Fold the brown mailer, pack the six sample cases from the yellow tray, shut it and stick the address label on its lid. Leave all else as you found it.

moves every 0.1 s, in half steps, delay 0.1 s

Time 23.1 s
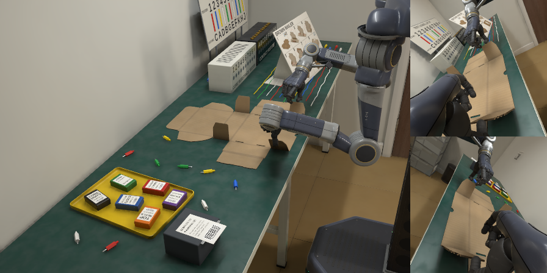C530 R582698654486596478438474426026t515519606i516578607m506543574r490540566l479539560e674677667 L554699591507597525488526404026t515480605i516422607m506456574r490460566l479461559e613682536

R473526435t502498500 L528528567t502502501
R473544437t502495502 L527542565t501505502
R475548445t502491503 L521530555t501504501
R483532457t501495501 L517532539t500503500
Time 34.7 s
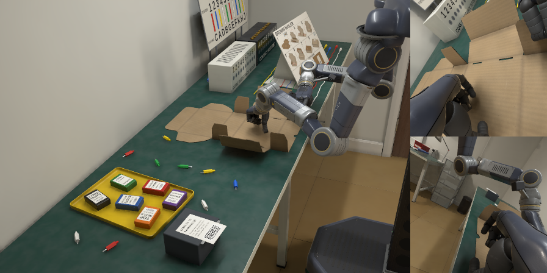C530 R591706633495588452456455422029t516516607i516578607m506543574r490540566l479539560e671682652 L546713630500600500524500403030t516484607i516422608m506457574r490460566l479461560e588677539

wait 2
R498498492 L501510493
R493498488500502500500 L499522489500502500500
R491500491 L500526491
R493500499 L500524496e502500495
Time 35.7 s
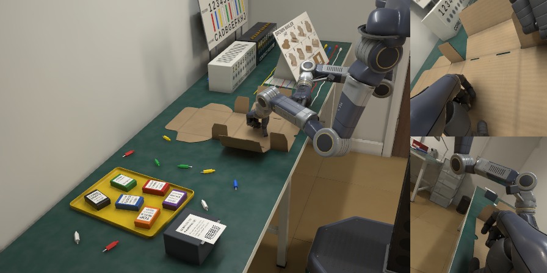C530 R589705632495588452456455422029t516516607i516578607m506543574r490540566l479539560e671681654 L545716628500600500524500403029t516483607i516422607m506457574r490460566l479461560e589677538

Li500501501
hold
R498500501
R498502501 Li500501501
R498502501
hold
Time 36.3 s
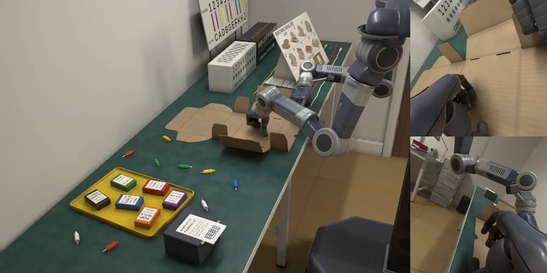C530 R589706632495588452456455422029t516516607i516578607m506543574r490540566l479539560e671681655 L545716628500600500524500403029t516483607i516422607m506457574r490460566l479461560e589677538

hold
R493500504 Lt500502501
R488498507
R483486507502500504500
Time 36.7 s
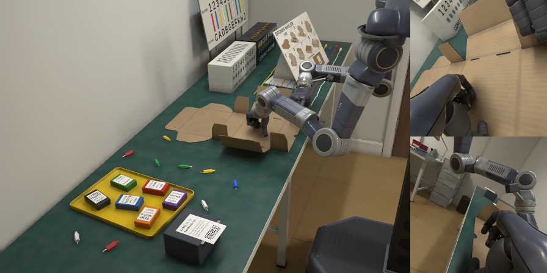C530 R587706633495588452456455422029t516516607i516578607m506543574r490540566l479539560e670681658 L545716628500600500524500403029t516484607i516422607m506457574r490460566l479461560e589677538

R480474509502500508500
R473464513504500511500
R465460515506500515500
R452462521507500517500t496500499 Lt500502500
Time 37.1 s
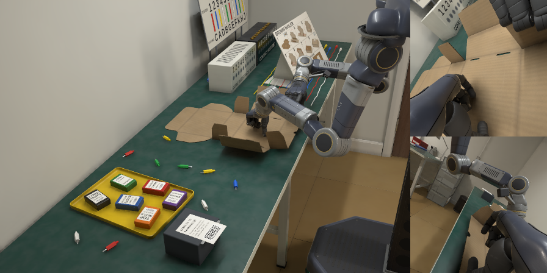C530 R583700635489588455459455421029t520516607i516578607m506543574r490540566l479539560e668680662 L545716628500600500524500403029t516484607i516422607m506457574r490460566l479461560e589677538

R442468527508500519500e467476561
R434480529509500520500t493500499
R432496530508500519500t493499499
R440508528507500517500
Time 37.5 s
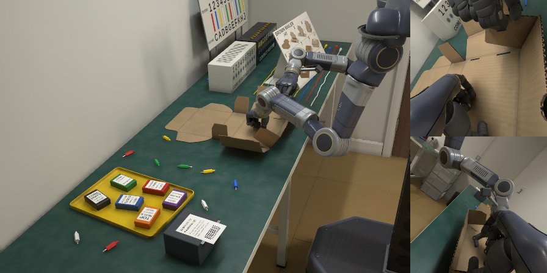C530 R570693641477589460464454418028t517517607i516578607m506543574r490540566l479539560e662675673 L545716628500600500524500403029t516484607i516422607m506457574r490460566l479461560e589677538

R451516522506500515500t496498500
R469516515503500510500 Lt500503501
R486512508501500506500 Li500500501
R495510503t500499500
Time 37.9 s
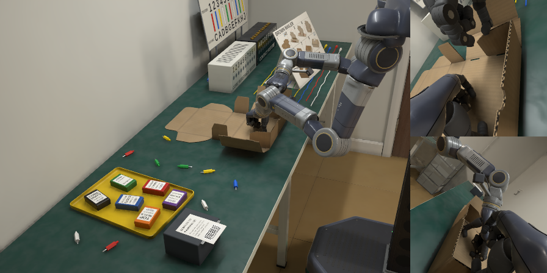C530 R561695645470588464468455417029t513516607i516578607m506543574r490540566l479539560e656673678 L545716628500600500524500403030t516484607i516423607m506457574r490460566l479461560e589677538

Rt501499500
Rt502498500
Rt503498500
R499502498
R499484498t503498500 Li500499501
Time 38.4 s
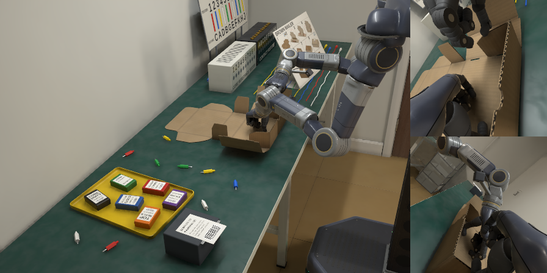C530 R561696646469588464469455417029t513516607i516578607m506543574r490540566l479539560e656673678 L545716629500600500524500403030t516484607i516423608m506457574r490460566l479461560e589677538

R492468502500500500500t503498500
R468466513502504504500
R444474524503510510500t501500500e471478525
R426488531505514513500t500501499 Lt500502501i500498501
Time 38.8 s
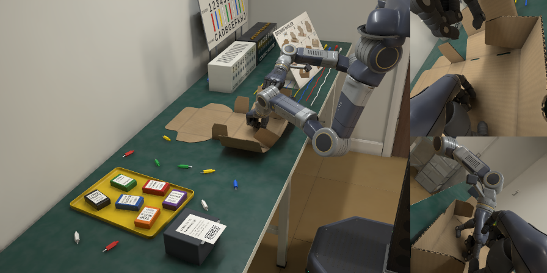C530 R558690647468588465468455417030t517515607i516578607m506543574r490540566l479539560e653671680 L545716629500600500524500403030t516484607i516423608m506457574r490460566l479461560e589677538

R417502536507516517500t499501499
R414508538508518519500t499501500
R412508539508520519500t499500500
R412508539507518517500
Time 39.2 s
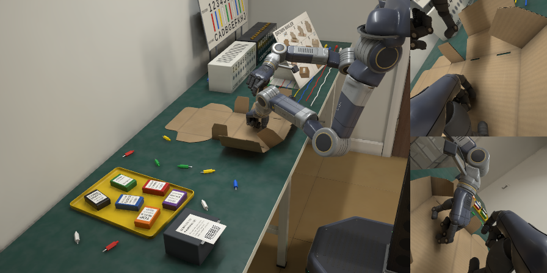C530 R537689657453584475463455419029t516516607i516578607m506543574r490540566l479539560e642666683 L545716628500600500524500403030t516484607i516423608m506457574r490460566l479461560e589677538

R411510537507518517500e452480499
R415520535507518517500e451480493
R423532535506516515500
R445548525506510511500 Lt500502500
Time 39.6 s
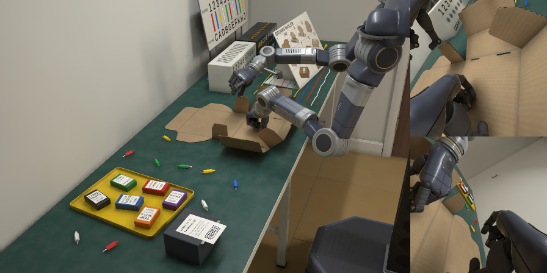C530 R520691664442580485458454422029t516516607i516578607m506543574r490540566l479539560e633662683 L545716628500600500524500403030t516484607i516423608m506457574r490460566l479461560e589677538

R468560513
R489554504
R502538499 Li499498501
R511520496
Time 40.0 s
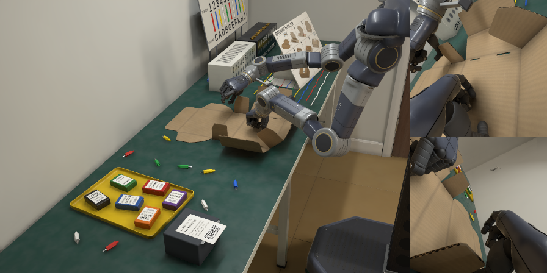C530 R511702668438577489457454422029t516516607i516578607m506543574r490540566l479539560e624660678 L545716628500600500524500403030t516484607i516422607m506457574r490460566l479461560e589677538

R520516491
R525506487500496500500t503499500
R530492484501494502500
R539480479503492501500t505499500
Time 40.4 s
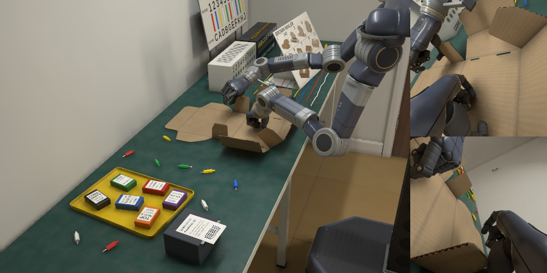C530 R514702668438578489458455421029t513517607i516578607m506543574r490540566l479539560e627661678 L545716628500600500524500403029t516484607i516422607m506457574r490460566l479461560e589677538

R547470474505488502500e545516516 Li499498501
R557468471505486502500t505499500
R569474467507486501500 Lt500503501
R576486463508484498500t506499500
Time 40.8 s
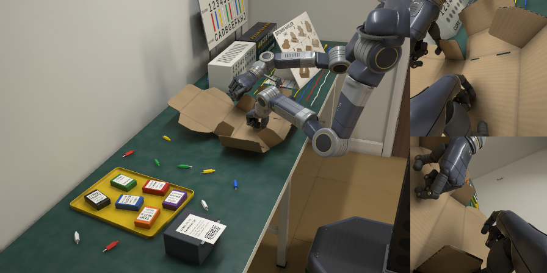C530 R523696663439578487465459416029t513516607i516578607m506543574r490540566l479539560e635664681 L545716628500600500524500403029t516484607i516422607m506457574r490460566l479461560e589677538

R577498462508484498500t507499500
R569510467506488499500e550522491
R554518473505490497500t506499500
R536520483503492496500t505499500
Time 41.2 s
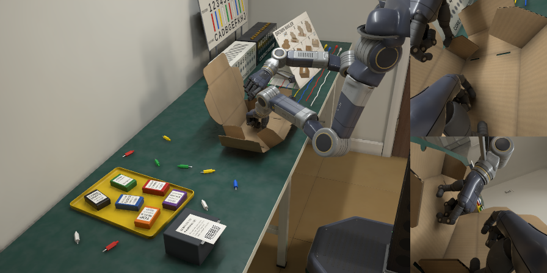C530 R538694656440579486475465410029t516516607i516578607m506543574r490540566l479539560e647669680 L545716628500600500524500403029t516484607i516422607m506457574r490460566l479461560e589677538

R519516489
hold
Rt503499500
hold
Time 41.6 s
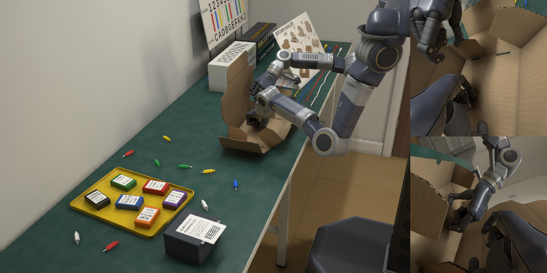C530 R542696654441580486478467408029t517516607i516578607m506543574r490540566l479539560e650671679 L545716628500600500524500403029t516484607i516422607m506457574r490460566l479461560e589677538

hold
Rt502499500
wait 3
Rt501499500
hold
L503506496
L503482496t500504501
L502448499
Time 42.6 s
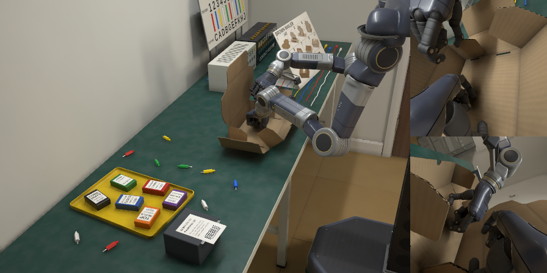C530 R542696654442580485478467408030t517516607i516578607m506543574r490540566l479539560e650671679 L545716628500600499524499403031t516485607i516421608m506457574r490460566l479461560e588677538

Rt501500500 L502416499t500499500i500501500
L503402494504504503500t500497499
L503400485506510503500i500502499
L502416474511516508500i500499499
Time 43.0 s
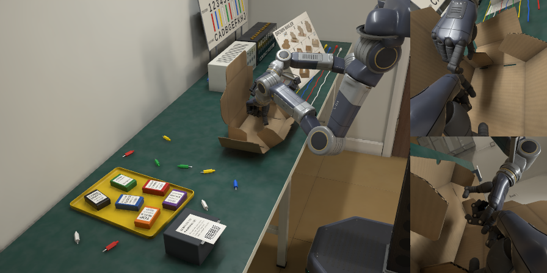C530 R542696655441580486477467409029t516516607i516577607m506543574r490540566l479539560e650671679 L545698627499600501522501402030t516485607i516424608m506457574r490460566l479461560e583674537

L503450460516524512500e515502469
L501476452518528513500
L500488450519528514500
Rt502499500 L502492449519528514500
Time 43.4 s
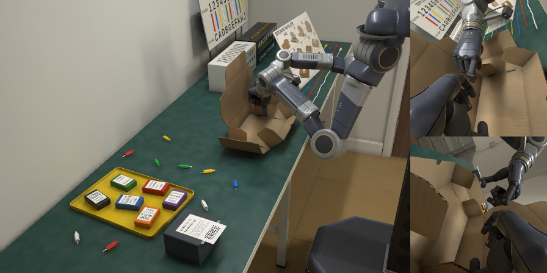C530 R542696654442580486478467408029t516516607i516578607m506543574r490540566l479539560e650671679 L545688620493599513506513401030t516484607i516422607m506457574r490460566l479461560e587675532

L502492449517528514500
L500492450517528514500
L500492450518530513500
L500492450518530513500
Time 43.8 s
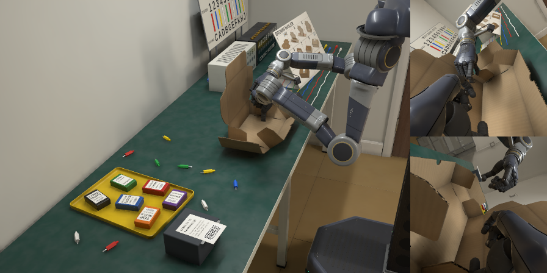C530 R542696654442580486478467408029t516516607i516578607m506543574r490540566l479539560e650671679 L545686609486595529483527405030t516484607i516422607m506457574r490460566l479461560e598679529

L500492450518528515500
L501492452517526514500
L498492455516526512500
L498494462513522511500
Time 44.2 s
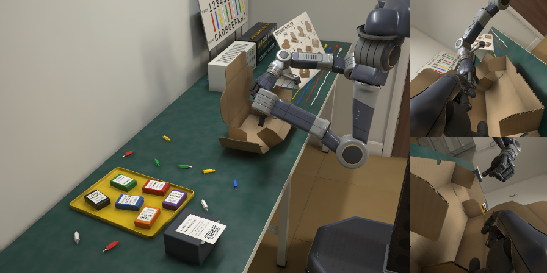C530 R542696654442580486478467408029t516516607i516578607m506543574r490540566l479539560e650671679 L545684599484588546460537416030t516484607i516422607m506457574r490460566l479461560e602679527

L500496470511518508500
L501498481506512503500
hold
hold
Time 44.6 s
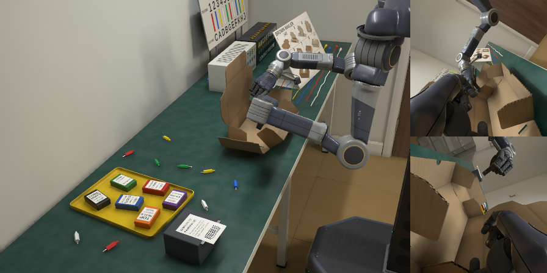C530 R542696654442580486477467408029t516516607i516578607m506543574r490540566l479539560e650671679 L544682593486582555447541426030t516484607i516422607m506457574r490460566l479461560e600678525

hold
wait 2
Rt503498500
L502502499
hold
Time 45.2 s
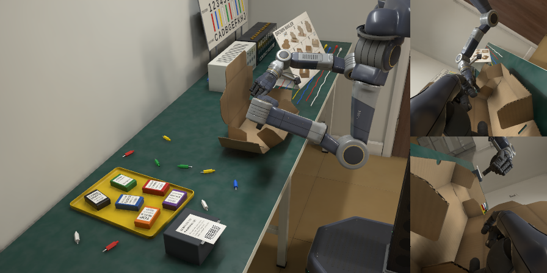C530 R542696654442580486477467408029t516516607i516578607m506543574r490540566l479539560e650671679 L544682593486582555447541426030t516484607i516422607m506457574r490460566l479461560e600678525

Rt502499500
hold
hold
Lt514493503i500492504m500500505r500500501
Lt538475502i501473508m499489532r500500517l500501504
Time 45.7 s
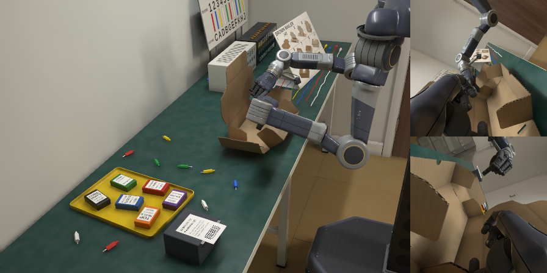C530 R542696654442580486477467408030t516516607i516578607m506543574r490540566l479539560e650671679 L544683593486582555447541426030t516484607i516422608m506457574r490460566l479461560e600678525

Lt550454491i505450500m497446551r497473548l497493529
Lt539440475i507448486m498403528r493421546l488458544
L501498502t509438466i509465482m500404493r493402515l479423523
Lt488454473i507487490r496424483l482429499
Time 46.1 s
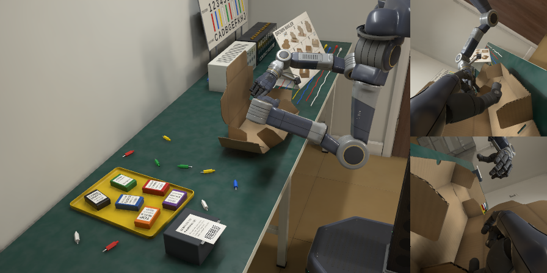C530 R542696654442580486477467408030t516516607i516578607m506543574r490540566l479539560e650671679 L544683593486582555447541426042t573431595i521366605m503383624r485410622l470440601e600678525

Li504496497l495457481
Rt501500499 L502500499t490492496i502498498m500495495r500489490l501489492
L502504499t495498500i500498498m500498498r500496496l501494494
L500520500
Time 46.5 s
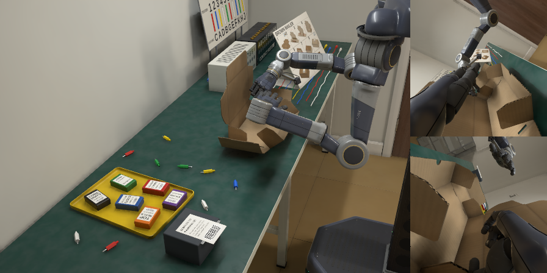C530 R542697654442580486477467408029t516516607i516578607m506543574r490540566l479539560e650671679 L544683593486582555447541426029t558397574i527358598m505348603r483356598l460381589e600678525

Rt501499500 L498540501i500499499
L496556502e515506506
L496566502e515504506
L495568503e510504506
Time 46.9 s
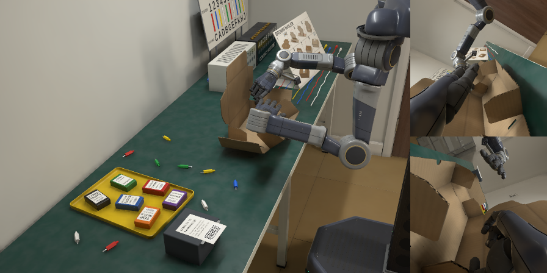C530 R542697654442580486477467408029t516517607i516578607m506543574r490540566l479539560e650671679 L543693593486582555447541426029t556396574i527357597m505347602r483355597l460377585e602679526

L493562504
Rt501498500 L488544507
L481528508
L480518509496500493500
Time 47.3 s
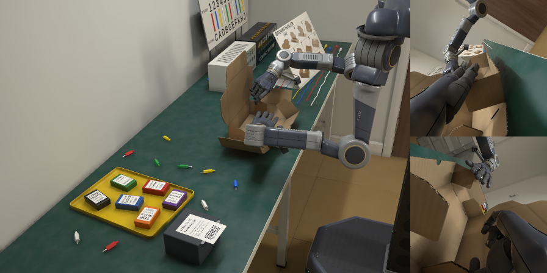C530 R542697654442580486477467408029t516516607i516578607m506543574r490540566l479539560e650671679 L541705595487582555447541426029t556396574i527357597m505347602r483355597l460377585e603679527

L476512511491500484500
L474510512489500476500
L471514514487498473500
Rt502499500 L471520514487498473500
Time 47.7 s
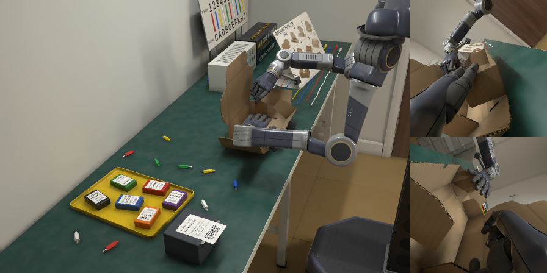C530 R542697654442580486477467408030t516516607i516578607m506543574r490540566l479539560e650671679 L536708597499587550453543423029t556396573i527357597m505347602r483355597l460377585e592676525

L473524513487500473500t499500502
L479524512489500476500
L484524509489500481500
L495520503490500482500t499501502
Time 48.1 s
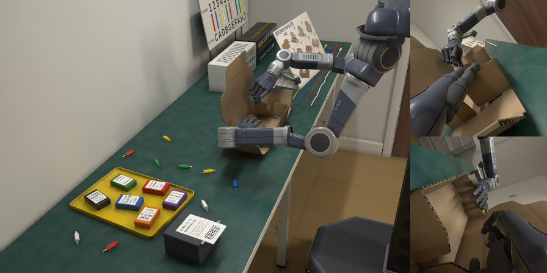C530 R542696654442580486477467408030t516516607i516578607m506543574r490540566l479539560e650671679 L531712599516589542461545419029t556396574i527357597m505347602r483355597l460377585e578670527

L506514499490498482500
L511512496490498482500
R504502498 L511512496493500483500t498500502
R504486500 L510510497494502489500t500501502
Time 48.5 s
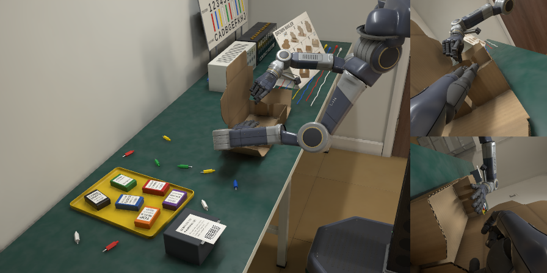C530 R542697654442580486477467408030t516516607i516578607m506543574r490540566l479539560e650671679 L532714599528589536468544416029t555396574i527357597m505347602r483355597l460377584e574667529

R506466499499500498500
R511458503496506493500t500501499
R517460507492510486500t499501500 Lt501501501l500502502
R521468509490512482500 Ll500502503
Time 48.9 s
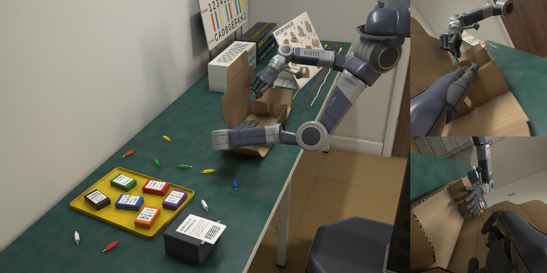C530 R545689654446583485472466410029t517516607i516578607m506543574r490540566l479539560e651670681 L532714598530589535468544416029t556396575i527357597m505347602r483355597l460376584e573667530

R519476510492512481500t499500500
R517482507493510483500 Lt501501501l499502503
R513486507493508488500 L506512499l499502502
R508492502496504493500 Lt500501501
